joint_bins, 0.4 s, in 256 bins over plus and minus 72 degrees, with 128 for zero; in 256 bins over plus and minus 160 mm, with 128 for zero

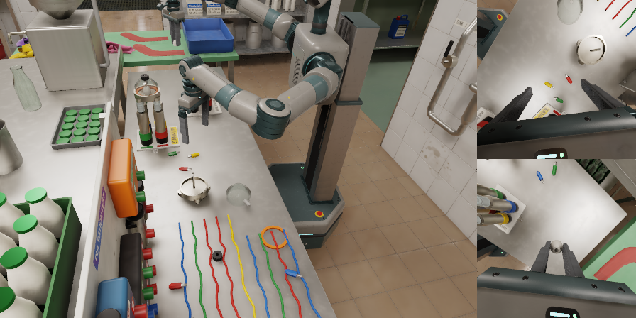R joints 111 45 -101 72 -78 98 -12, 693 -403 259, 0 0 -100, 62 -78 0, 31. L joints 96 55 -85 105 96 -98 19, 580 328 178, 0 -1 -100, 53 85 -1, 128. Torso joints 600. Base. Camera 531 1359 888, -9 -77 -64, -100 9 4

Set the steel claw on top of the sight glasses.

127 128 128 128 128 127 128 52 123 140 127 116 122 132 103 254 131 128 128 128
